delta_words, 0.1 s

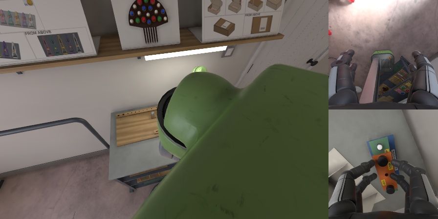R 222 704 655, 0 100 1, 33 0 94, 34, tips 18 -25 146, 18 25 146, -18 23 146, -18 -24 146. L -299 607 -562, 0 100 0, -82 0 58, 126, tips 18 74 147, 18 -74 147, -18 -74 147, -18 74 147. Base. Head -60 52. Camera 1666, 0 78 62, 100 0 0

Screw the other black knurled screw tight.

R right 1 up 8 away 8 ccw 29t500499500i500500500m500501500r500499500 L right 0 tipaway 0 B500500500 E499500
